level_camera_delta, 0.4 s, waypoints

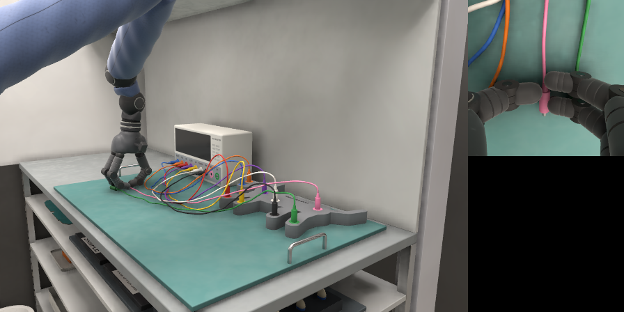R -332 324 1141, -10 99 -4, -73 -10 -67, 4, tips 0 -16 158, 15 7 160, -15 13 159. Base. Camera 1230, 0 19 98, 100 0 0

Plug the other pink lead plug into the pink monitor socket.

R504489500500500499496t500503499i500498499m500498500 B500500500
